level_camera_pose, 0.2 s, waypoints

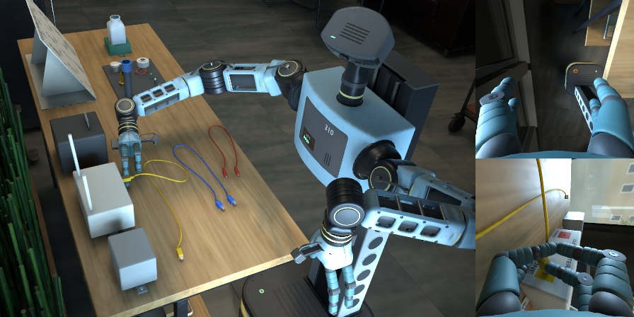R -236 969 1073, 22 35 -91, 9 -94 -34, 0, tips 19 -4 110, 19 9 110, -19 -7 117, -19 -43 131. L 232 823 623, 0 100 0, -43 0 90, 112, tips 19 66 131, 19 -66 131, -19 -66 131, -19 66 131. Base. Camera 1863, 4 64 77, 100 -7 0
R441742518522535409509406466000t500500500i500500500m500500500r500500500 L558706406500600500457500590112t500500500i500500500m500500500r500500500 B500500500

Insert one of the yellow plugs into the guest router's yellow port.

R441742519522535409508406466000i500499500m500496501r500507500
